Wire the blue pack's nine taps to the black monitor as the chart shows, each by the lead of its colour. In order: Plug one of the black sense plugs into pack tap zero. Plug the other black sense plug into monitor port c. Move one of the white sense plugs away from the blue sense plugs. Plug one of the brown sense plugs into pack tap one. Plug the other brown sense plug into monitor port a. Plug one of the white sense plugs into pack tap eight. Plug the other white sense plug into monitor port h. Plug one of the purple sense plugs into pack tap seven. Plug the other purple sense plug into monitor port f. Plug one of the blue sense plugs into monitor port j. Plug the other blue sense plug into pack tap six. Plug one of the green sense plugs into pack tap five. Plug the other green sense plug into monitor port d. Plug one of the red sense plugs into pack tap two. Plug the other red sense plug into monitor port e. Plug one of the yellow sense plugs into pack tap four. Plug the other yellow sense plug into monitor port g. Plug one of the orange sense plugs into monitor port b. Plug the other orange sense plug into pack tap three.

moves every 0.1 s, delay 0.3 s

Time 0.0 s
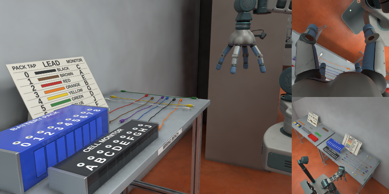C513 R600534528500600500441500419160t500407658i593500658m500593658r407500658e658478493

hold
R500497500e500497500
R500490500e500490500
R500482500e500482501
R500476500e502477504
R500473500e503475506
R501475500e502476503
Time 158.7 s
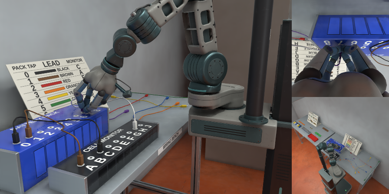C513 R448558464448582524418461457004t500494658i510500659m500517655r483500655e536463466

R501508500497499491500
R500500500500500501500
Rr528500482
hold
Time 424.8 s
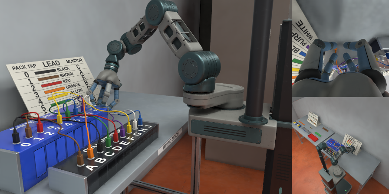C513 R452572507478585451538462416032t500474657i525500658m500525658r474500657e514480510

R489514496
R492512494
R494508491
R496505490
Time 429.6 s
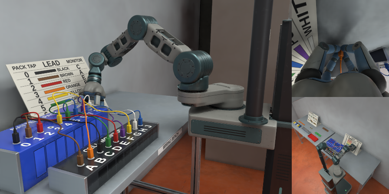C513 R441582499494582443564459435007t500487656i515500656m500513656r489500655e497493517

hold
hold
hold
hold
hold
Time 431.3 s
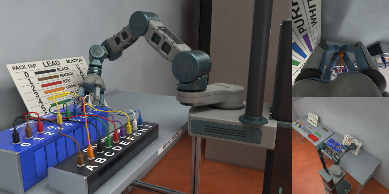C513 R442574501494582443564459435006t500488655i514500656m500513656r489500655e498489518

hold
hold
hold
hold
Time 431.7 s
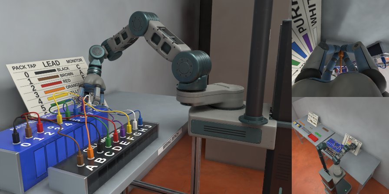C513 R441574501494582443564459435006t500488655i514500656m500513656r489500655e498489518

Ri471500480m501471480
Rm501471480
Rm501471480
Rm501471480
Rm501471480
Rm501471480
Rm501471480
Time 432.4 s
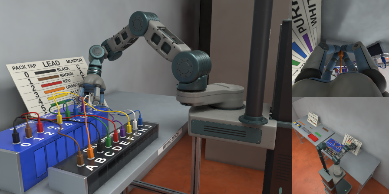C513 R441574501494582443564459435006t500488655i514500656m500513656r489500655e498489518

Rm502471480r525500483
Rm502471480
Ri471500479m502471480
Rm502471480
Rm502471480
Rm502471480
Rm502471480
Rm502471480
Rm502471480
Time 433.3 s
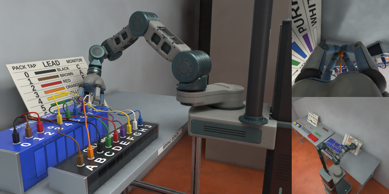C513 R441574501494582443564459435006t500488655i514500655m500513656r489500655e498489518

Rm502471480
Rm502471479
Rm502471479
Rt501517490m502471479
Rm502471479
Rm502471480
Rt501517490m502471480
Rt501517490m502471480
Rt501517490m502471480
Rt501517490m502471480
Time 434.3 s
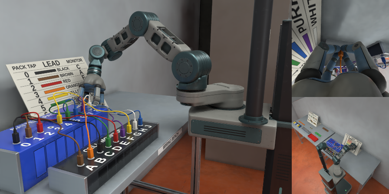C513 R441574501494582443564459435006t500487655i514500655m500513656r489500655e498489518

Rt501517490i471499479m502471480r525499483
Rt501517490m502471479r525499483
Rt501517490i471499479m502471479r525499483
Rt501517490i471499479m502471479r525499483
Rt501517490i471499479m502471480r525499483
Rt501517490i471499479m502471479r525499483
Rt501517490i471499479m502471479r525499483
Rt501517490i471499479m502471479r525499483
Rt501517490i470499479m502471479r525499483
Rt501517490i470499479m502471480
Rt501517490i470499479m502471480r525499484
Rt501517490i470499479m503471480r525499484
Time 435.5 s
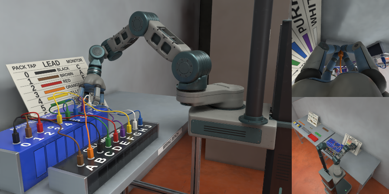C513 R441574501494582443564459435006t500487655i514500655m500512656r489500655e498489518

Rt501517490i470499479m503471480r525499484
Rt501517490i470499479m503471479r525499483
Rt501517490i470499479m503471479r525499483
Rt501517490i470499479m503471480r525499483
Rt501517490i470499479m503471480r525499483
Rt501517490i470499479m503471480r525499483
Rt501517490i470499479m503471480r525499483
Rt501517490i470499479m503471480r525499483
Rt501517490i470499479m503471480r525499483
Rt501517490i470499478m503471479r525499483
Rt501517490i470499478m503471479r525499483
Rt501517490i470499478m503471479r525499483
Rt501517490i470499479m503471480r525499483
Rt501517490i470499479m503471480r525499483
Rt501517490i470499478m503471479r525499483
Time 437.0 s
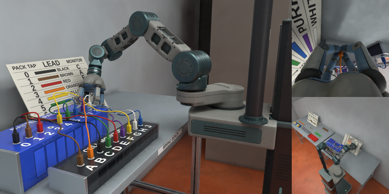C513 R441574501494582443564459435006t500487655i514500655m500512656r489500655e498489518

Rt501517490i470499478m503471479r525499483
Rt501517490i470499478m503471479r525499483
Rt501517490i470499478m503471479r525499483
Rt501517490i470499478m503471479r525499483
Rt501517490i470499478m503471479r525499483
Rt501517490i470499478m503471479r525499483
Rt501517490i470499478m503471479r525499483
Rt501517490i470499478m503471480r525499483
Rt501517490i470499478m503471480r525499483
Rt501517490i470499478m503471480r525499483
Rt501517490i470499478m503471480r525499483
Rt501517490i470499478m503472480r525499483
Rt501517490i470499478m503472480r525498483
Rt501517490i470499478m503472480r525498483
Rt501517490i470499478m503472480r525498483
Rt501517490i470499478m503472480r525498483
Rt501517490i470499478m503472480r525498483
Rt501517490i470498478m503472480r525498483
Rt501517490i470498478m503472480r525498483
Rt501517490i470498478m503472480r525498483
Rt501517490i470498478m503472480r525498483
Rt501517490i470498478m503472480r525498483
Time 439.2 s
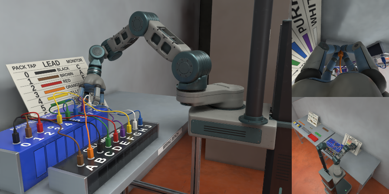C513 R441574501494582443564459435006t500487655i514500655m500512656r489500655e498489518

Rt501517490i470498478m503472480r525498483
Rt501517490i470498478m503472480r525498483
Rt501517490i470498478m503472480r525498483
Rt501517490i470498478m503472480r525498483
Rt501517490i470498478m503472480r525498483
Rt501517490i470498478m503472480r525498483
Rt501517490i470498478m503472480r525498483
Rt501517490i470498478m503472480r525498483
Rt501517490i470498478m503472480r525498483
Rt501517490i470498478m503472480r525498483
Rt501517490i470498478m503472480r525498483
Rt501517490i470498478m503472480r525498483
Rt501517490i470498478m503472480r525498483
Rt501517490i470498478m503472480r525498483
Rt501517490i470498478m503472480r525498483
Rt501517490i470498478m503472480r525498483
Rt501517490i470498478m503472480r525498483
Rt501517490i470498478m503472480r525498483
Rt501517490i470498478m503472480r525498483
Rt501517490i470498478m503472480r525498483
Rt501517490i470498478m503472480r525498483
Rt501517490i470498478m503472480r525498483
Rt501517490i470498478m503472480r525498483
Rt501517490i470498478m503472480r525498483
Rt501517490i470498478m503472480r525498483
Rt501517490i470498478m503472480r525498483
Rt501517490i470498478m503472480r525498483
Rt501517490i470498478m503472480r525498483
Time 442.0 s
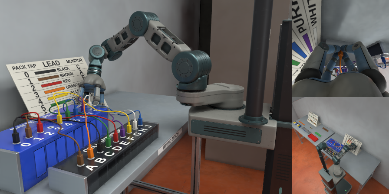C513 R441574501494582443564459435006t500488655i514500655m500512656r489500655e498489518

Rt501517490i470498478m503472480r525498483
Rt501517490i470498478m503472480r525498483
R500499500t501517490i470498478m503472480r525498483
R501496501t501517490i470498478m503472480r525498483
R501491502t501517490i470498478m503472480r525498483
R501485503t501517490i470498478m503472480r525498483
R502480503t501517490i470498478m503472480r525498483
R502475503t501517490i470498478m503472480r525498483
R503470502t501517490i470498478m503472480r525498483
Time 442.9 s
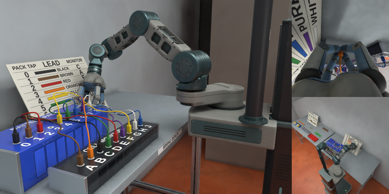C513 R442572501494582443564459435006t500488655i514500655m500512656r489500655e498488518

R503465499t501517490i470498478m503472480r525498483
R503461493500502500500t501517490i470498478m503472480r525498483
R503459485501506500500t501517490i470498478m503472480r525498483e516473488
R503457479502509501500t501517490i470498478m503472480r525498483e523470480
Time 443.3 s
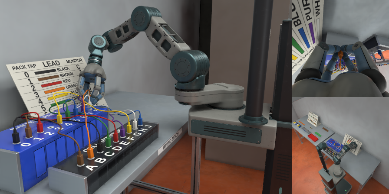C513 R442561502494582443564459435006t500488655i514500655m500512656r489500655e500483519

R502455476504514501500t501517490i470498478m503472480r525497483e529473471
R501453474504518501500t501517490i470498478m503472480r525497483e532478465
R500453471503520500500t501517490i470498478m503472480r525497483
R500456469502520500500t501517490i470498478m503472480r525497483
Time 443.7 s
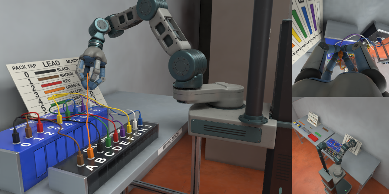C513 R443544497489583446559462429006t500488655i514500655m500512656r489500655e507473514

R500460465501520500500t501517490i470498478m503472480r525497483
R500464459500520499500t501517490i470498478m503472480r525497483
R500469455500519499500t501517490i470498478m503472480r525497483
R499474453499519498500t501517490i470498478m503472480r525497483
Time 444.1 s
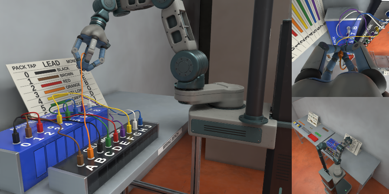C513 R443524485474586456536466413006t500487655i514500655m500512656r489500655e521464499

R499479450498519498500t501517490i470498478m503472480r525497483
R497485449498519498500t501517490i470497478m503472480r525497483
R496493449498519497500t501517490i470497478m503472480r525497483
R495501451498518496500t501517490i470497478m503472480r525497483
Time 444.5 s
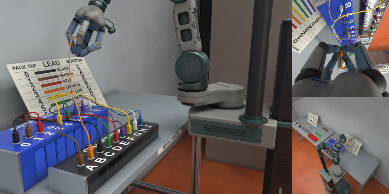C513 R443511467464586465509466407006t500487655i514500655m500512656r489500655e530462486

R493509455497518496500t501517490i470497478m503472480r525497483
R491518460498518496500t501517490i470497478m503472480r525497483
R489528467499518496500t501517490i470497478m503472480r525497483
R487537474500519497500t501517490i470497478m503472480r525497483
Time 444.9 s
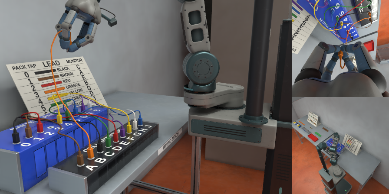C513 R441507445460587472481463409006t500487655i513500655m500512656r489500656e534462475

R486545483501521497500t501517490i470497478m503472480r525497483e490512471
R486549490502521497500t501517490i470497478m503472480r525497483e486515472
R488551497503520497500t501517490i470497478m503472480r525497483
R490550501504518497500t501517490i470497478m503472480r525497483
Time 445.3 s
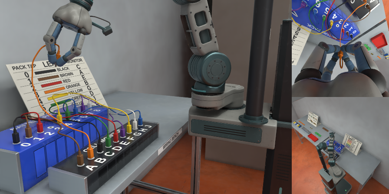C513 R436518431460589481455462419006t500487655i513500655m500512655r489500656e531465464

R493545503504515498500t501517489i470497478m503472480r525497482
R495537503503511499500t501517489i470497478m503472480r525497482
R497529503502506499500t501517490i470497479m503472481r525497483
R498521503502503499500t501517490i470497478m503472480r525497482
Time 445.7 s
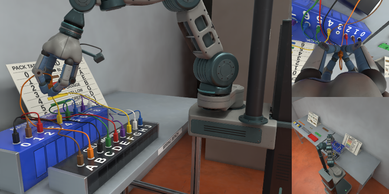C513 R431539428461592495432468434006t500488655i513500655m500512656r489500656e524471454

R499513502501502500500t501517490i470497478m503472480r525497482
R499507501t501517490i470497478m503472480r525497482
R500503501t501517490i470497478m503472480r525497482
Rt501517490i470497478m503472480r525497482
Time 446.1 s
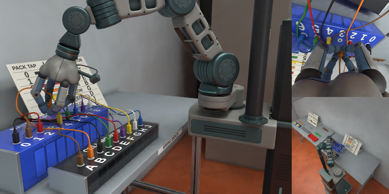C513 R430551429463593503424471442005t500488655i513500655m500512656r489500656e520475450

Rt501517490i470497478m503472480r525497482
Rt501517490i470497478m503472480r525497482
R500500500500500498500t501517490i470497478m503472480r525497482
R499502500500500493500t501517490i470497478m503472480r525497482
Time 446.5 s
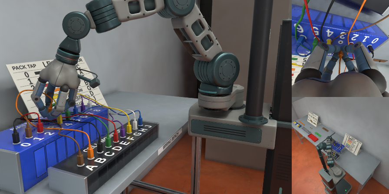C513 R429553429463593503424471442005t500488655i513500655m500512656r489500655e520475450

R498505500500501488500t501517490i470497478m503472480r525497482
R497506500500501486500t501517490i470497478m503472480r526497482
R497506499500500486500t501517490i470497478m503472480r526497482
R498505499500500487500t501517490i470497478m503472480r526497482
R498506500500500491500t501517490i470497478m503472480r526497482
